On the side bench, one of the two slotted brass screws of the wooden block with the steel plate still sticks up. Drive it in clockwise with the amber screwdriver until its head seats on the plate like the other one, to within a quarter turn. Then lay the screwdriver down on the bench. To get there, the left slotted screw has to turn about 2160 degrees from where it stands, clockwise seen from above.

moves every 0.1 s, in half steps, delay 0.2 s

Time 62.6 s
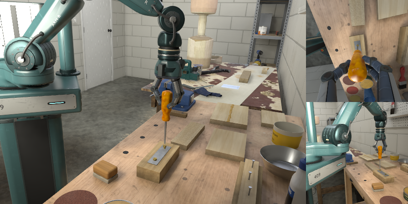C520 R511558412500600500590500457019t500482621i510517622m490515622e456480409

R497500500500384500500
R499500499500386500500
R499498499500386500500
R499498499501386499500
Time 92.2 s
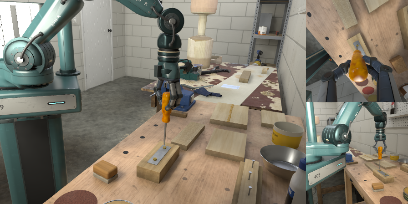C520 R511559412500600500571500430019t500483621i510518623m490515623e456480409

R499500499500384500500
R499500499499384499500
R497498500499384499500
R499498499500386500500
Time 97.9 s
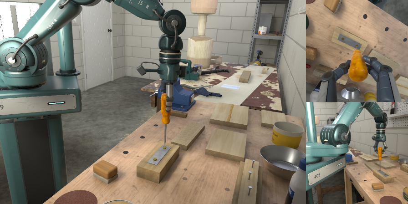C520 R511560412500600500494500600019t500483621i510518623m490515623e457483407

R497502500
R497506500
hold
hold
R497498503
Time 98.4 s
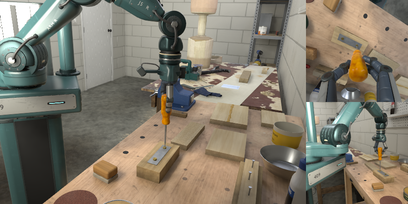C520 R512560412500600500494500600019t500483621i510518623m490515623e457483407

R497496503
R497496500
hold
R497496500
hold
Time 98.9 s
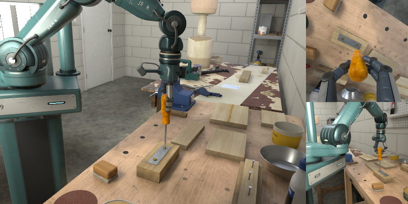C520 R512560412500600500494500600019t500483621i510518623m490515623e457483407

hold
R496502502
R496506502
hold
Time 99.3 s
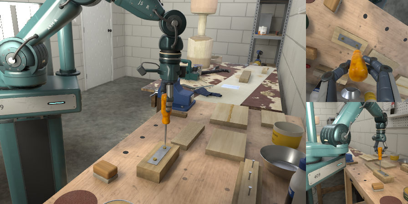C520 R512560412500600500494500600019t500483621i510518623m490515623e457483407

hold
R497498500
R496496502
R496496502
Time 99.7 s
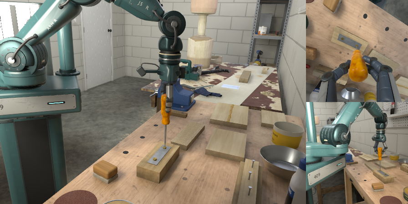C520 R511560412500600500494500600019t500483621i510518623m490515623e457483407

hold
hold
hold
R497502500
R497504500
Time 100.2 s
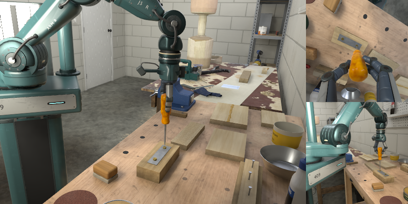C520 R511560412500600500494500600019t500483621i510518623m490515623e457483407

R496502502
hold
hold
hold
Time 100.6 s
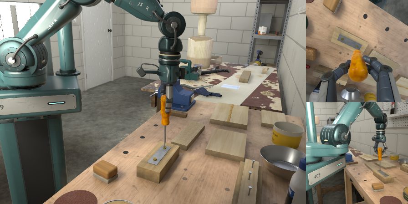C520 R511561412500600500494500600019t500483621i510518623m490515623e457483407

R499504501
R497508500500502500500
R496506502500518500500e501508499
R496506502500542500500
R497506500500570500500t500523489m500483492
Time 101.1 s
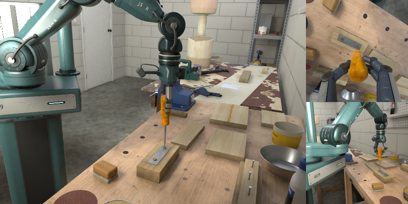C520 R511561412500600500496500600019t500483621i510518623m490515623e457484407

R497506500500594500500
R497506500500606500500
R497506500500608500500
R497506500500608500500
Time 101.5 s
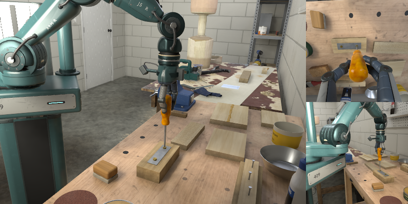C520 R511561412501600500550500587019t500483621i510518623m490515622e457484407

R497506500501608501500
R496506499501608501500
R496506499500608500500
R497506500500608500500
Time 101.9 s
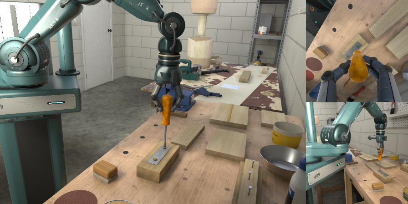C520 R511561412500600500597500525019t500483621i510518623m490515622e457483408

R497506500500610500500
R497506500500610500500
R496506499500608500500
R496506499500608500500
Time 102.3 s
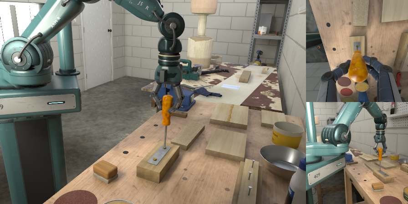C520 R511561412500600500585500448019t500483621i510518622m490515622e458481409

R497506500500610500500
R497506500501608501500e507506501
R497506500501598501500
hold
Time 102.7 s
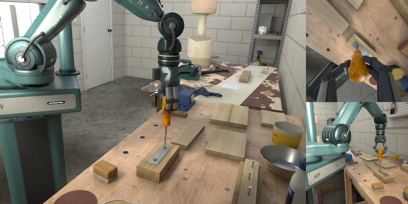C520 R511561412501600500522500403019t500483621i510518622m490515622e458480410

R497504500499502501500
R497498500499482501500
R494494500500482500500
R494488500500480500500
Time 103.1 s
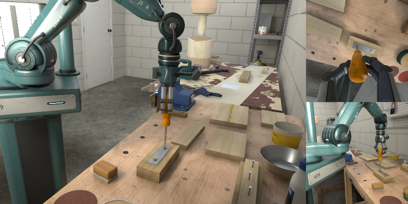C520 R511561412500600500496500400019t500483621i510518622m490515622e458481410

R494484500500470500500
R496490502500436500500
R497496500500404500500
R497498500500390500500i500477490m500484494
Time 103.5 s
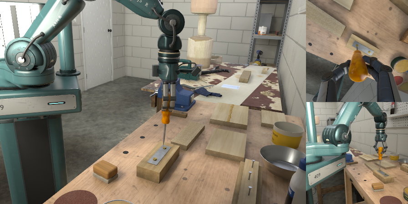C520 R511559412500600500518500402019t500483621i510518623m490515622e457480410

R499498499500386500500
R499498499500384500500
R499498501500384500500
R499498501500384500500
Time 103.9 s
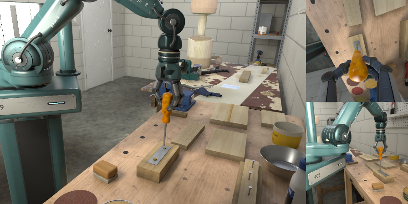C520 R511559412500600500585500447019t500483621i510518623m490515622e457481409

R499498501500384500500
R497498500500384500500
R499500501500384500500
R499500501500386500500
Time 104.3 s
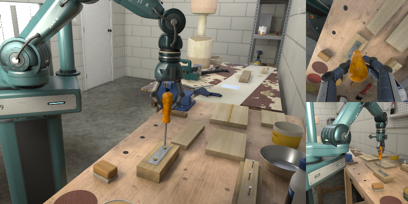C520 R511559412500600500595500531019t500483621i510518623m490515622e457482408

R499498501500386500500
R499498501500392500500
R497498503500404500500
R497498503500432500500
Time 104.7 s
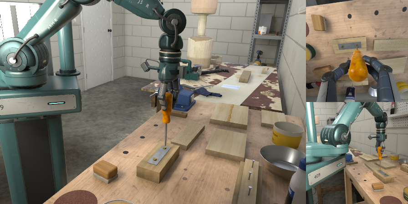C520 R512559412500600500538500592019t500483621i510518623m490515622e457483408

R497498503500460500500
R496498502500482500500
R497498500
hold
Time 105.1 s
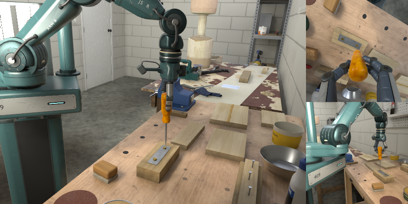C520 R512559412500600500495500600019t500483621i510518623m490515622e457484407

hold
R493500502
R490500502
R493502502
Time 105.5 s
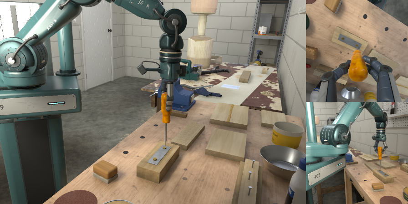C520 R512559412500600500494500600019t500483621i510518623m490515622e457484407

R496504502
hold
hold
hold
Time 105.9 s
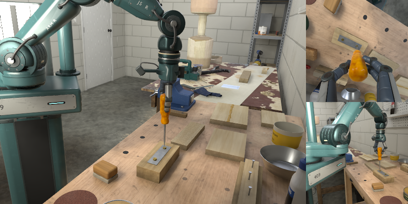C520 R511560412500600500494500600019t500483621i510518623m490515622e456483407

R499498501
R499496501
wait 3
R497504500
R497506500
R499504501
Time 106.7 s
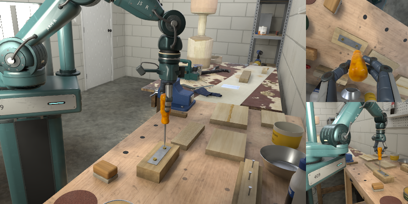C520 R511560412500600500494500600019t500483621i510518623m490515622e456483407

hold
hold
R496498502
hold
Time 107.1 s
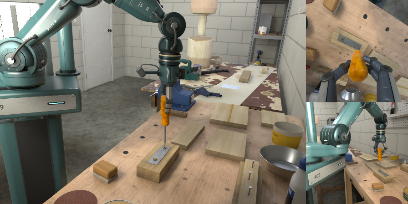C520 R511561412500600500494500600019t500483621i510518623m490515622e457484407

R497504500
R497508500500502500500
R497506500500518500500
R499506501500540500500
R499506501500572500500
R497506500500600500500
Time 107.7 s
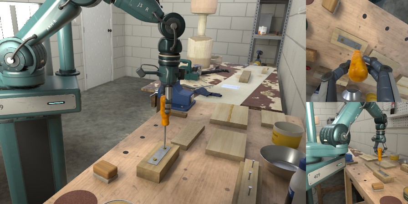C520 R511561412500600500500500600019t500483621i510518622m490515622e457484407

R497506500500614500500
R497506500500616500500e503506500
R497506500500616500500
R497506497500616500500
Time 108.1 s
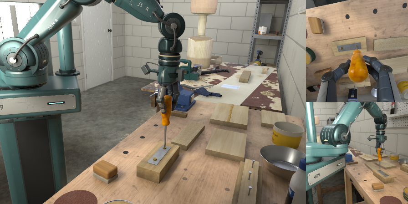C520 R511561412500600500561500579019t500483621i510518622m490515622e457483408

R497506497500616500500
R497506500500616500500
R497506500500616500500
R497506500500616500500
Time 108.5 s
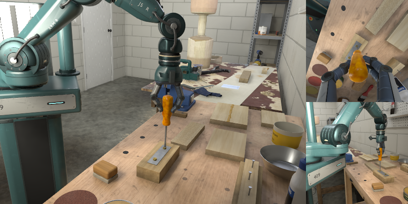C520 R511561412500600500600500506019t500483621i510518622m490515622e457483408

R496506499500616500500
R496506499500616500500
R496506499500616500500
R496506502500608500500
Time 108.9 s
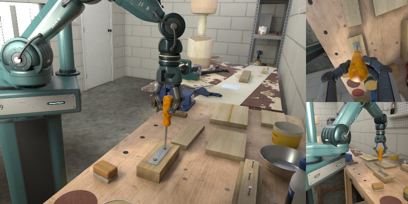C520 R511561412500600500570500429019t500483621i510518622m490515622e458482409

R497506500500570500500
hold
hold
hold
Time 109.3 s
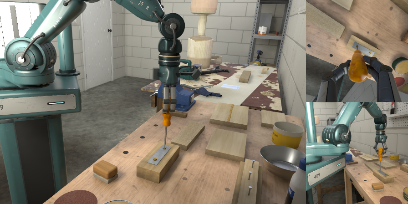C520 R511562412501600500508500400019t500483621i510518622m490515622e458481410

R497506500501516501500
R497506500501526501500
R496506499500518500500
R494506500500508500500
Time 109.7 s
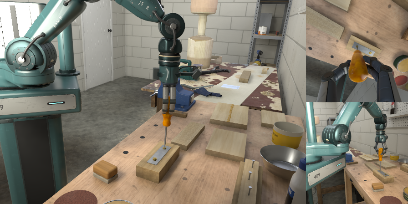C520 R511562412500600500503500400019t500483621i510518622m490515622e458481410

hold
R497506500
R499506499500500500500
R497506500500490500500
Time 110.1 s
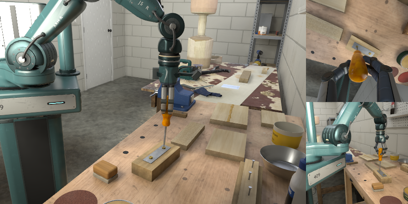C520 R511562412500600500495500400019t500483621i510518622m490515622e458481410

R497504500500480500500
R497498500500478500500
R497492500500480500500
R497488500500478500500
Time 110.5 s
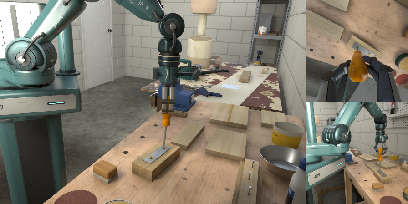C520 R511562412501600500503500400019t500483621i510518622m490515622e458481410

R494482500500474500500
R482468508497470497500
R471458514494464492500
R469464518491448486500
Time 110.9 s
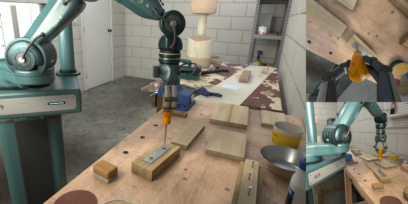C520 R511559412500600500521500402019t500483621i510518622m490515622e457480410

R472478521488432483500
R475486523488424483500
R478488523485422483500
R478490523481424485500
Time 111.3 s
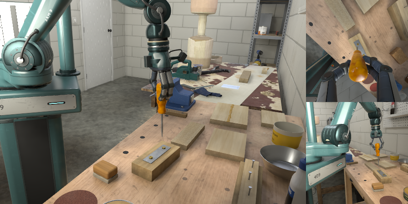C520 R506552416511599496556490418019t500483621i510518622m490515622e446474410

R477492525475426485500
R477494525471426487500
R477496525470428488500
R477498525467430488500
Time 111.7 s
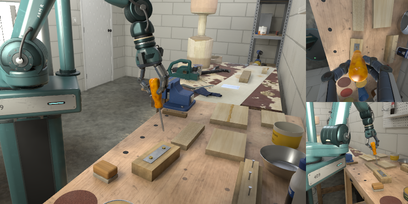C520 R502550421526596492589473464019t500483621i510518622m490515622e437471411

R480500525463430490500
R481502526460432493500
R482504527457434493500
R481506526455434496500t500521491i500478491m500487496
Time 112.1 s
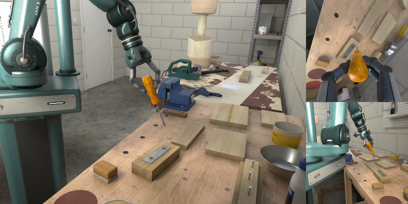C520 R498550426540590486590464524019t500483621i510518622m490515622e430469412

R481508526452436496500t500516494i500482493m500491497
R484512526449440499500
R485514527445442500500
R485514527443444502500
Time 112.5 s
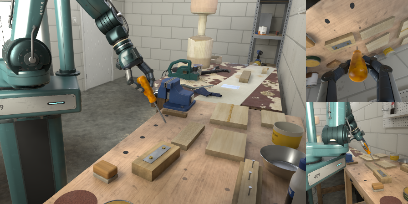C520 R495551432553582479563478574019t500483622i510518623m490515623e429469415

R485516527443444502500
R487520526441448505500
R488524527437452506500
R491524527435454508500
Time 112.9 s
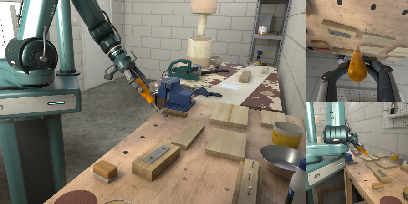C520 R492555438563572472524516596020t500482622i510518622m490515622e432470424

R491526527435454508500e516532573
R489528526434458512500
R491528524432462513500
R494532527431464515500
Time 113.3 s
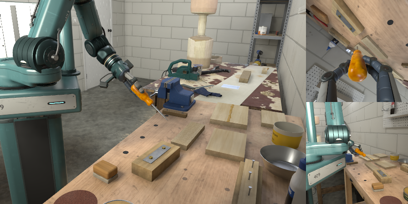C520 R491560444571560463489561578020t500482622i510518622m490515623e437476439

R497534527430468516500
R496534524428470518500
R495536523428472518500
R496538524428476521500
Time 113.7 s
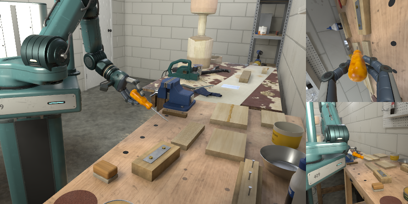C520 R490567450576546455464588531020t500482622i510518622m490515623e440486458

R499538524426480523500
R501540523426482523500t500518493m500490497
R501540523427484525500t500520491i500480492m500488496
R502540521427486528500t500523489i500478490m500486494
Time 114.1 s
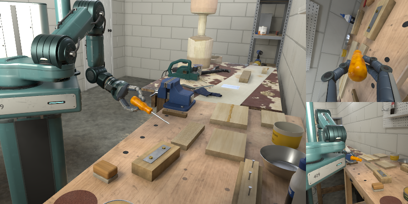C520 R490575455579532448450582473020t500482622i510518622m490515622e442500477

R503542520426490529500m500485494
R503544520426494529500m500486494
R503544520427496531500
R505548518430498530500
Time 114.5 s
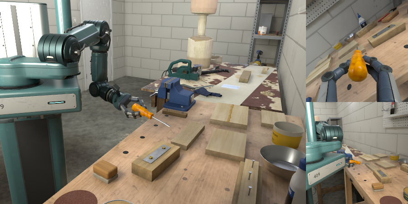C520 R490584460580516442441543431019t500483622i510518622m490515622e444517490

R505552515436498527500
R503548508458498518500
R501540501480498509500
R499528499
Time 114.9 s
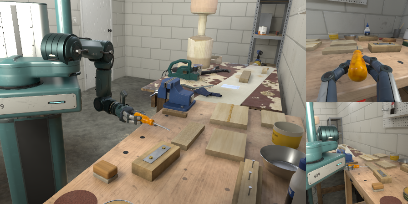C520 R492595465579502438439489422019t500483622i510518622m490515622e446536496

R499518499
R499508499t500521490i500479491m500488496
R500506497t500522489m500487495
R501504499499500501500t500524488i500477490m500486494
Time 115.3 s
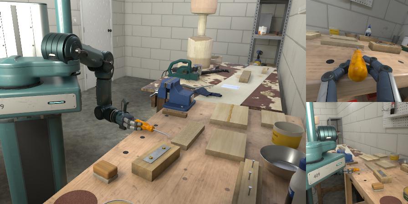C520 R492601466579499439440480423019t500483622i510518622m490515622e445544496

hold
R500504497
Rt500518492i500482493m500489496
Rt500506498i500494498m500496499
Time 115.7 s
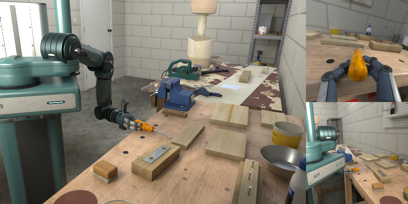C520 R492601466579500439440481423019t500483622i510518622m490515622e446544496

Rt500499500i500501500m500501500
Rt500498500i500502500m500502500
Rt500497500i500502500m500503500
Rt500495500i500503500m500503500
Rt500485500i500512500m500514500
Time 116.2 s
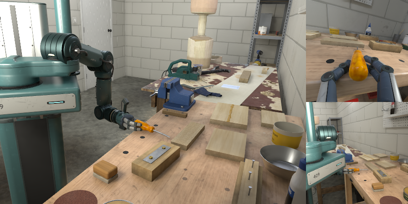C520 R492601465579500439440481422023t500482622i510521623m490517623e446544496

Rt500482500i500512500m500517500
Rt500482499i500508500m500512500
Rt500485499m500504500
Rt500488499
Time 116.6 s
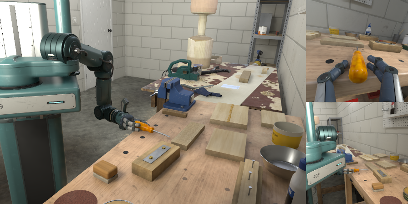C520 R492601465579500439440481422045t500471622i510531623m490530623e446544496

hold
R500502503499500501500
R497488506509502508500t500494499
R493468507520502516500
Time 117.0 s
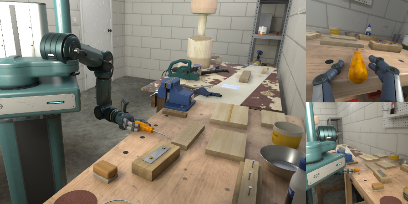C520 R492601465579501439440481422054t500464622i510532623m490532623e446543496

R489450503532502522500t500503500
R490440499536504526500t500507501
R494434497536506526500t500508501
R497436497536506526500
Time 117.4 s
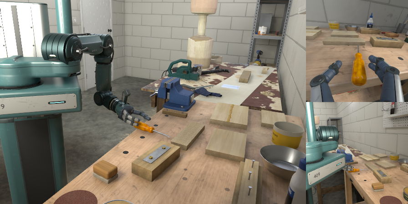C520 R491594467577523440441488420057t500461621i510532623m490532623e445527497

R498440496535506524500
R500448497530506520500
R499468499519504512500
hold
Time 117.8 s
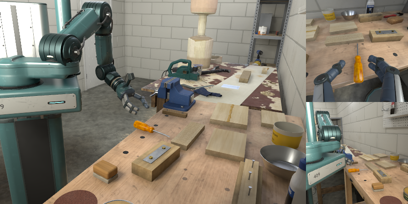C520 R490581467567552448439498421051t500467622i510532623m490532623e446498485

hold
hold
hold
hold
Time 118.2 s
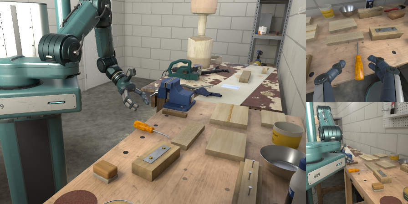C520 R490579467565557450438500421050t500467622i510532623m490532623e446491479

R500500494
R501500493
hold
hold
hold
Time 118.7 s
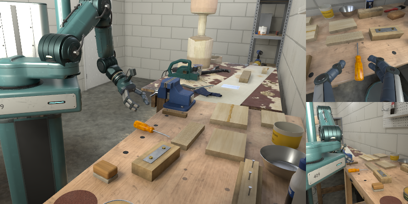C520 R490579467565557450438500421050t500467622i510532623m490532623e447492479

hold
hold
hold
hold
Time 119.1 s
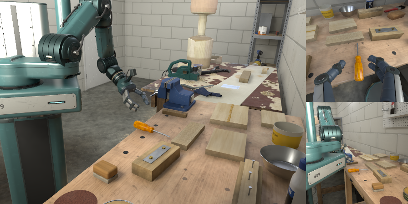C520 R490579467565557450438500421050t500467622i510532623m490532623e447492479

hold
hold
hold
hold
